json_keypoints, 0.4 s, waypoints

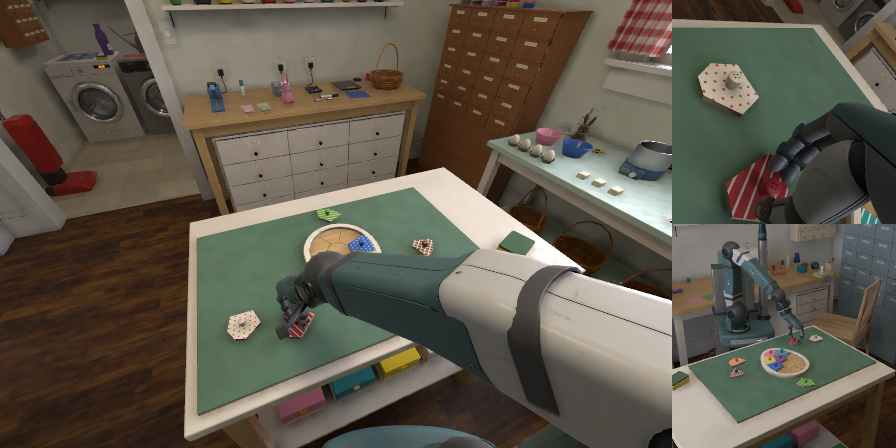R 337 259 38, -8 -4 -100, 77 63 -9, 26, tips 15 26 125, 24 67 125, 7 67 125. Base. Camera 24 173 574, 75 0 -66, 0 -100 0
{"arm": {"points": [346.4, 264.4, 157.2, 319.3, 244.9, 39.7, 354.7, 273.7, 35.7], "thumb": [15.0, 26.4, 124.6], "index": [23.5, 67.1, 124.9], "middle": [6.6, 67.4, 125.2]}, "base": [0.0, 0.0, 0.000]}

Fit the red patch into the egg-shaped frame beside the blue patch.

{"arm": {"points": [343.3, 265.9, 157.2, 319.7, 246.5, 39.5, 350.2, 272.1, 35.9], "thumb": [15.0, 32.6, 124.7], "index": [23.5, 64.1, 125.9], "middle": [6.6, 62.4, 125.2]}, "base": [-0.1, 0.0, 0.000]}
